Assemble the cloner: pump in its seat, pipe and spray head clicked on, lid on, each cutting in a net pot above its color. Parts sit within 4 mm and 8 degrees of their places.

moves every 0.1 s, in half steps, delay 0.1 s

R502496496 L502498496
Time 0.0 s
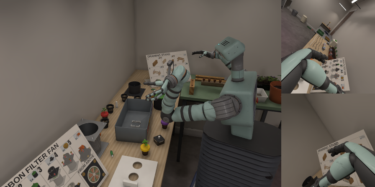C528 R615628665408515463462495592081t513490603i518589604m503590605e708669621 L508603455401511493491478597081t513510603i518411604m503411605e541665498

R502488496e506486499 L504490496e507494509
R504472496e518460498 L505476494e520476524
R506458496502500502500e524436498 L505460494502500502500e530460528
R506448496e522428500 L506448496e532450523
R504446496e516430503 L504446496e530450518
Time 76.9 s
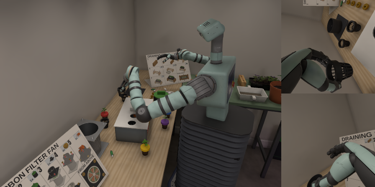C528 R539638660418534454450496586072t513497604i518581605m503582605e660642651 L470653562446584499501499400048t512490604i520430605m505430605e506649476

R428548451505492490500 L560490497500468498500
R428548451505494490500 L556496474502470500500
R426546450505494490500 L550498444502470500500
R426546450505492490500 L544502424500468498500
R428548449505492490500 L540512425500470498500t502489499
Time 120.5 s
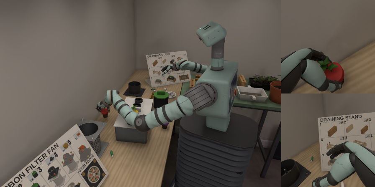C528 R545659647423564499499500600067t513500605i518579605m503579605e651650623 L439683544508594534598500478045t513491605i520433605m505433605e505656467

L520394496500486500500
L520392496500486500500
L520392496500486500500
L520394498500486500500
L518400499500486498500
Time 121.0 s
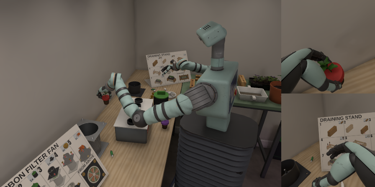C528 R545659647423564499499500600067t513500605i518579605m503579605e651650623 L444657544503594534599500490045t513491605i520433605m505433605e502651470

L516408497500486498500
L514428497500490500500e490464523
L510452497500494500500e493474513
L506472498
hold
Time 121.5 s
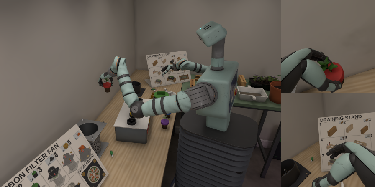C528 R545659647423564499499500600067t513500605i518579605m503579605e651650623 L447637544500594535600500501045t513491605i520433605m505433605e499642477

hold
hold
hold
B497502500
B488506500
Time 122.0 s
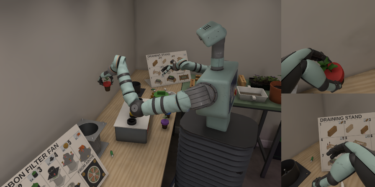C528 R545659647423564499499500600067t513500605i518579605m503579605e651650623 L447635544500594534600500501045t513491605i520433605m505433605e499641478

B477511500
B466516500
B456521500
B449524500
B446526500
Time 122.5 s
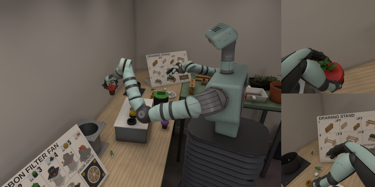C528 R556659631423564499499500600067t513500605i518579605m503579605e661650609 L458635528500594534600500501045t513491605i520433605m505433605e508641464

B446526500
B449525500
B455522500
B463518500
B473513500
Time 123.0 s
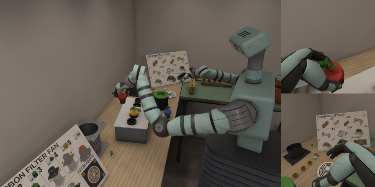C528 R574658605423564499499500600067t513500605i518579605m503579605e678650584 L476635502500594535600500501045t513491605i520433605m505433605e526641438

B485507500
hold
L496502506498500500500
hold
hold
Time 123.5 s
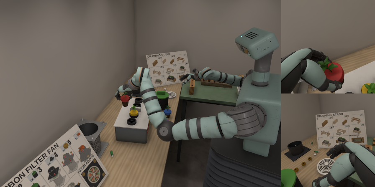C528 R576660602424564499499500600067t513500605i518579605m503579605e683650577 L479636498500594534600500501045t513491605i520433605m505433605e531641431

hold
hold
hold
hold
hold
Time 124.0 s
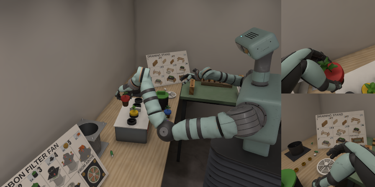C528 R577659601423564499499500600067t513500605i518579605m503579605e683650577 L480635497500594534600500501045t513491605i520433605m505433605e531641431

hold
R499500488500498500500t500499500i500502500m500501500 L504490494
R494506476500496500500 L506488494500500500500
R487514459500492498500t500499500i500501500 L512502495498500500500
R479524443502488498500 L516522497498500498500
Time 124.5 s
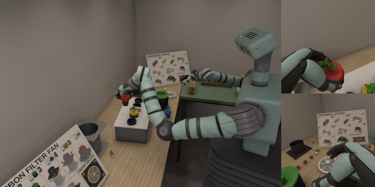C528 R576661598424564497497500600069t513499604i518580605m503580605e683651576 L480635497500594534600500501045t513491605i520433605m505433605e531641431

R474530430502486498500 L522548496496500498500
R472534420500484498500e473532486 L528570496496500498500
R469536416500482498500e471532486 L526574496496500498500
R469536416500482498500e469536482 L522566496496500498500
R471538416500482498500e466536479 L514548497
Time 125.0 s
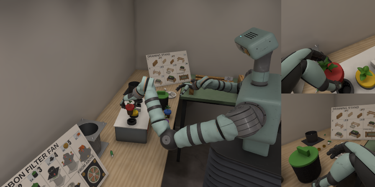C528 R568671577426566487482500598069t513499604i518580605m503580605e677660573 L486651497501595530600499501045t513491605i520433605m505433605e535651428

R472536420502482496500e466534479 L508528497
R472534430502486498500e466530479 L504512498
R474530444500488498500
R481522461
R488514479500496500500
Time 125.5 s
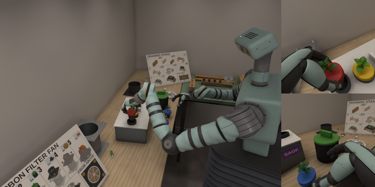C528 R560681558430568478469500595069t513499604i518580605m503580605e668669567 L487658497501596529600498501045t513491605i520433605m505433605e537655426

R495504488
hold
hold
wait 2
R496502496 L502504498
R488510495 L504512498
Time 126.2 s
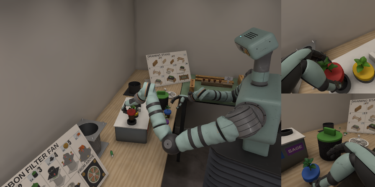C528 R559682556430568477468500595069t513499604i518580605m503580605e666671565 L487657497501596529600498501045t513491605i520433605m505433605e537655426

R477520492 L504524498
R469528488 L502534498
R465534487 L502538496
R467532487e467508491 L502536498
R475522490498500500500e473504494 L502526498
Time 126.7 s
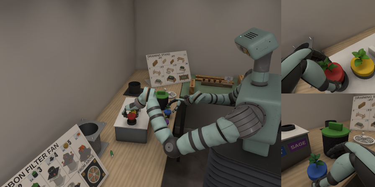C528 R552689554430568477468500595069t513499604i518580605m503580605e660674562 L488666497501596529600498501045t513491605i520433605m505433605e539658424

R485512493 L502514498
R496504496
hold
R502498498
hold
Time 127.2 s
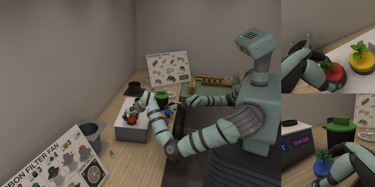C528 R548694553430568476468500595069t513499604i518580605m503580605e657675560 L488670496501596530600498501045t513491605i520433605m505433605e540660422

Rt500503500i500497500m500497500 Lt501491499i499504500m500505499
Rt500508500i500491500m500491500 Lt500497500i500501500m500502500
Rt500512500i500487500m500488500 Lt500501500i500499500m500499500
Rt500512500i500487500m500488500 L502498500498500502500t500501500i500499500
Rt500502500i500499500m500499500 Lt500502500i500498500m500498500
Rt500505500i500498500m501500500 L502496498500500500500t500502500i500497500m500497500
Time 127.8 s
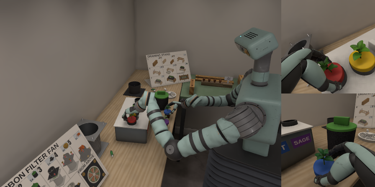C528 R548694553430568476468500595048t513508605i518568605m503569605e657675560 L488670497501596529600499501048t513493605i520432605m505432606e540660423

Rt500510500i499496500m501499500 Lt500505500i500493500m500493500
Rt500511499i499493499 Lt500506500i500492500m500492500
Rt501510499i499492499m500495499 Lt500504500
Rt501510499i500491499m500494499
R502496500
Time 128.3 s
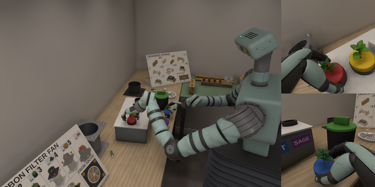C528 R548694553430568476468500595047t513510605i518568605m504570605e657675560 L488670496501596529600499501062t513498605i520424605m505424606e540660423

R500488498m500496500 L502488498
R498478498t500511499 L502478494502500500500
R490462497500498500500 L503472482506496500500
R482446495500496500500 L499468468510492501500
R471430492500494500500e453480516 L498470450514488501500
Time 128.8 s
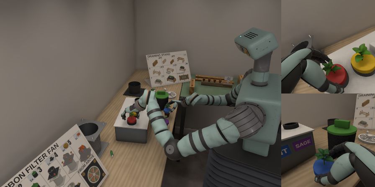C528 R547689553431568476468501595046t513510605i518568605m503569605e655675561 L488667495501595531600499502063t513499605i520423605m505423606e540660422

R463418489500494500500e439474517 L499472434520484500500
R455410489500494500500e431472513 L498480418524480504500
R451412488500492500500e425468510 L497490408527478506500
R449414486500492500500e424464508 L496494404529478506500
R445420486500492502500 L496494404527478506500
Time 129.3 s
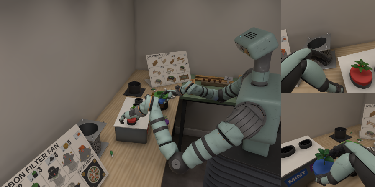C528 R535668550433568472462501592046t513510605i518568605m503569605e638668564 L486661476491587549598499518063t513499605i520423605m505423606e545666407

R437436487502492502500 L498494404525476508500e544522424
R429452486500492500500 L498494404523476508500
R421468484500492500500 L499494406521478508500
R414484481500492502500 L497494410517478509500
R414498481500492502500 L498494422513480507500
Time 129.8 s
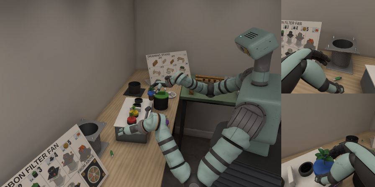C528 R516653546435568466455501589046t513510605i518568605m503569605e618657562 L484659450473572564592500539063t513499605i520423605m505423606e558673386

R421510484500494502500 L499494438508484505500
R437516489500496502500 L501496460504490504500
R455516492500496502500 L502496478504494504500
R476516496 L503496490502496502500
R492514501
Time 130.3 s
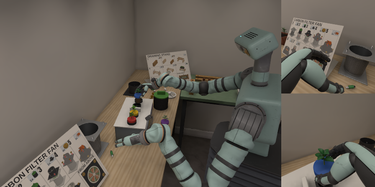C528 R496656541437568462449501586046t513510605i518568605m503569605e605650555 L483659435462565566586500550063t513499605i520423605m505423606e566675379

R500506502
hold
R504498500t502511499
hold
hold
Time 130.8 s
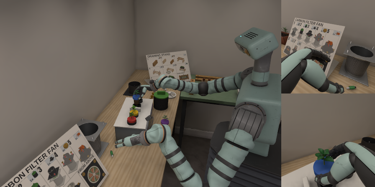C528 R494658541437568462449500586046t513510605i518568605m503569605e604650554 L483659434461565566586500551063t513499605i520423605m505423606e566675379

hold
R504496502 L504496504
R506496504
hold
hold
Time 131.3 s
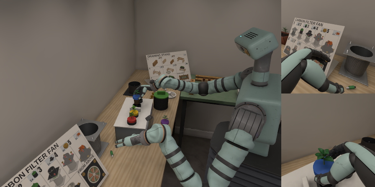C528 R495658541437568462449500586046t514510605i518568605m503569605e604651554 L483659435461565565586500551063t513499605i520423605m505423606e566676379

hold
R502504502502500498500
R502512502502500496500e496494502
R502522500502500496500
R502532500504500496500t500511499 L502494502
R502538500
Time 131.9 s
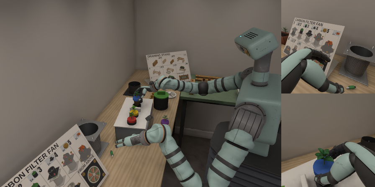C528 R495661542439570463449501586046t514510605i518568605m503569605e604650554 L483659435461565565586500551063t513499605i520423605m505423606e566676379

R502536500
R504526500
R504516502
hold
hold
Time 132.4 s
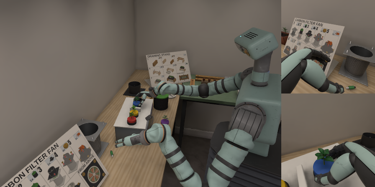C528 R495670542439571464449500586046t513510605i518568605m503569605e605654553 L483658435461565565586500551063t513499605i520423605m505423606e566676379

hold
Rt500506500i500496500m500498500
Rt501500500i500499500m500499500
Rt500499500i500501500m500501500
Rt500499500i500502500m500502500
Rt500498500i500503500m500503500
Rt500497500i500503500m500503500
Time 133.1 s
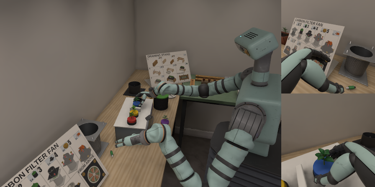C528 R495671542439571464449500586050t513508605i518569605m504570605e605654553 L483658435461565566586500551063t513499605i520423605m505423606e566676379

Rt500494500i500507500m500507500
hold
hold
hold
R506494502
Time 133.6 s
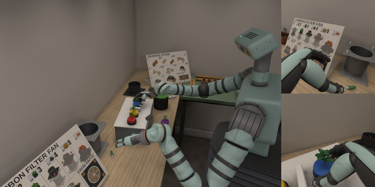C528 R495671542439571464449500586062t513502605i518576605m503577605e605654553 L483658435461565566586500551063t513499605i520423605m505423606e566676379

R512488505
R525480508500498500500
R539476509500494500500
R559478505500492500500e541510537
R576482500498488500500
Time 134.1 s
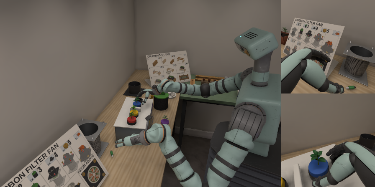C528 R501667543440571463447500585063t513502605i518577605m503577605e609655556 L483658435461565566586500551063t513499605i520423605m505423606e566676379

R590490495498482502500
R599502486498478502500
R603514480498476500500
R603524478498474500500e593512537
R595534478498474502500e593508531
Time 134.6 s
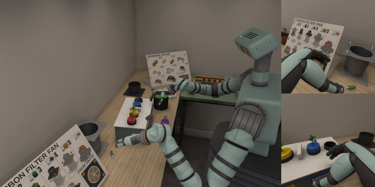C528 R527668540447570452433500574063t513501605i518577605m503577605e630661567 L483658435461565566586500551063t513499605i520423605m505423606e566676379

R585542479498476502500
R571546480498478500500
R551546482498482500500
R533538485498488500500
R517524491498492500500
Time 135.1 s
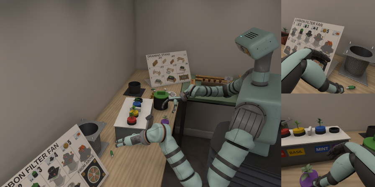C528 R546680534456568442420500560063t513502605i518577605m503577605e651664572 L483658435461565565586500551063t513499605i520423605m505423606e566676379

R508512493
hold
hold
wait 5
R498502494t499497500i500503500m500503500
R493510487
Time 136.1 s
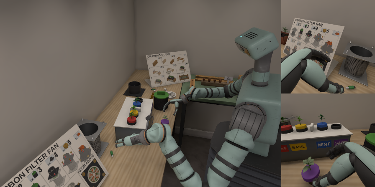C528 R547682533458568440418500558063t513502605i518577605m503577605e654665571 L483658435461565565586500551063t513499605i520423605m505423606e566676379

R486520477
R482530471t500499500
R479534468
R480532470
R486522477
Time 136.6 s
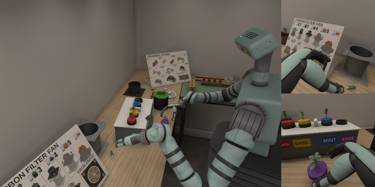C528 R542689527458568440418500558069t512498605i518579605m503580605e649670565 L483658435461565565586500551063t513499605i520423605m505423606e566676379

R493512485
R497506492
hold
hold
hold
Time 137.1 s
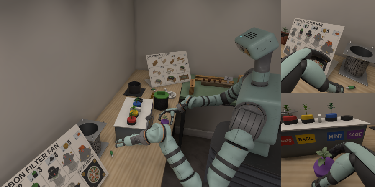C528 R540694523458568440418500558069t513498605i518579605m503580605e647673561 L483658435461565565586500551063t513499605i520423605m505423606e566676379

Rt500504500i500494500m500495500
Rt500510500i500489500m500489500
Rt500511500i500488500m500488500
Rt500510500i500490500m500488500
Rt500509500i500495500m500495500
Rt500499500i500499500m500500499
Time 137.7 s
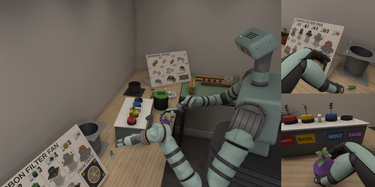C528 R540694523458568440418500558048t513508605i518567605m503568606e647673561 L483658435461565565586500551063t513499605i520423605m505423606e566676379

Rt500504500i499498500m500500499
Rt500508499i499495499m500497499
R502492500t500511499i499494499
R500484502i500493499m500495500
R496470504t501511499i500492499
R489454509500502500500
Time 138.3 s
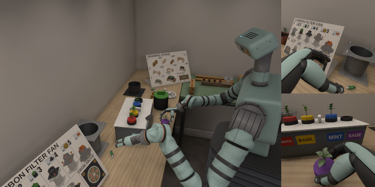C528 R540692523458568440418500558047t512509605i517567605m503568605e647673562 L483658435461565565586500551063t513499605i520423605m505423606e566676379

R481438518500504500500m500495499
R474422526500506500500e462466525
R468414531500508500500e454458528
R464410533500508500500
R461412535500508500500
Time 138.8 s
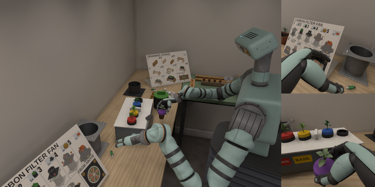C528 R533675529455568442421500561046t513508605i518566605m503567605e638665567 L483658435461565565586500551063t513499605i520423605m505423606e566676379

R459416537500508502500
R453430540500508502500
R447444546500508500500
R440462553500508500500
R432478560500510502500
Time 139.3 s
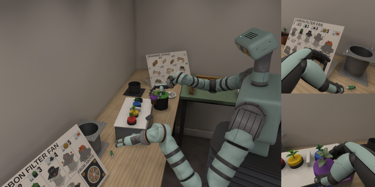C528 R520655540452568445426501567046t513508605i518566605m503567605e625653571 L483658435461565565586500551063t513499605i520423605m505423606e566676379

R433492561502510502500
R434504559502508500500
R444512551500508500500
R459516539500506502500
R474518526502504502500
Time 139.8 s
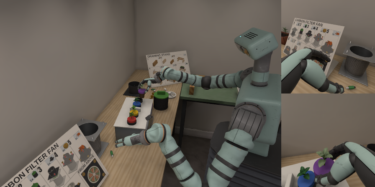C528 R501654556448568449431501572046t513508605i518566605m503567605e612645567 L483658435461565565586500551063t513499605i520423605m505423606e566676379

R489516513502504502500
R498510504
R502504502
hold
hold
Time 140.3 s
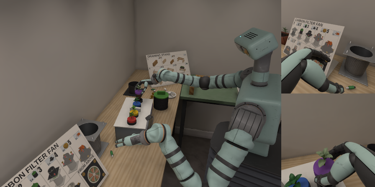C528 R497658559446568450432500574046t513508605i518566605m503567605e610645565 L483658435461565565586500551063t513499605i520423605m505423606e566676379

R502496500
R502500500500500498500
R502506500502500496500
R502516500504500496500
R500528500504500496500
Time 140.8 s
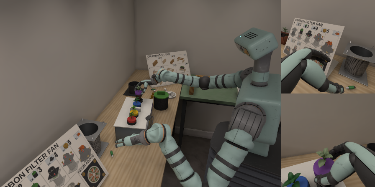C528 R497660560448570451432501574046t513508605i518566605m503567605e609645564 L483658435461565565586500551063t513499605i520423605m505423606e566676379

R500536500
R502538500t499512499
R504532500
R504520502
R504508500
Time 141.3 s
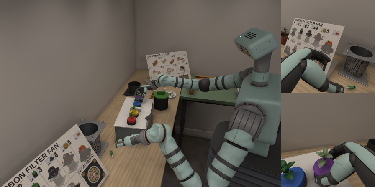C528 R496670560449571452432501574046t512508604i518566605m503567605e609648562 L483658435461565565586500551063t513499605i520423605m505423606e566676379

hold
hold
R502498500t501508500i500495500m500497500
Rt501503500i500498500m500499500
Rt500499500i500501500m500501500
Rt500499500i500501500
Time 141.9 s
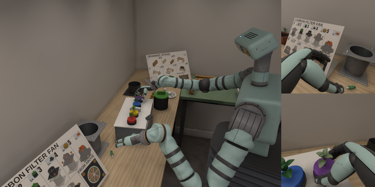C528 R496670560449571452432501574047t511508605i518567605m503568605e609648562 L483658435461565565586500551063t513499605i520423605m505423606e566676379

Rt500498500i500502500m500502500
Rt500498500i500503500m500503500
Rt500495500i500507500m500507500
Rt501490500i500512500m500513500
Rt501486499i500516500m500516500
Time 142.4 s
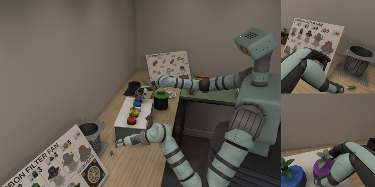C528 R496670560449571452432501574054t511505605i518571605m503572605e609648562 L483658435461565565586500551063t513499605i520423605m505423606e566676379

Ri500510500
Rt501494499i500507499
hold
R504496502
R508490505
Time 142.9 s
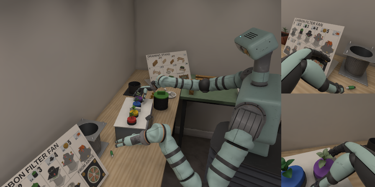C528 R496670560449571452432501574081t513491604i518585606m503587605e609648562 L483658435461565565586500551063t513499605i520423605m505423606e566676379

R515480511
R524466520
R531452532
R537440541
R540432545e525466538
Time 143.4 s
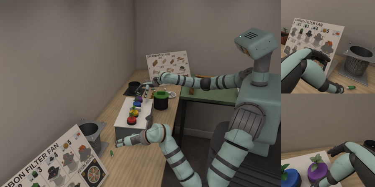C528 R501664564449571452432501574081t513491604i518585605m503587605e613647566 L483658435461565566586500551063t513499605i520423605m505423606e566676379

R538430547
R536430549
R532436544
R527444536
R518460525
